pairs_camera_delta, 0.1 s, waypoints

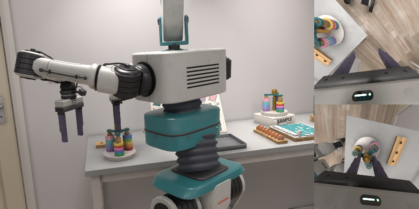R -186 104 1452, 5 98 18, -24 -16 96, 43. L -364 136 1328, 5 98 18, -41 19 -89, 92. Base. Camera 509, -5 -98 -19

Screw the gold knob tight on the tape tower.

R: position x=+0 y=+0 z=+0 rotation rx=+0.1 ry=-0.4 rz=-0.1 grip=-25 | L: position x=+1 y=-1 z=+0 rotation rx=+0.0 ry=+0.7 rz=-0.1 | base forward=+0 left=+0 turn_left=+0.0
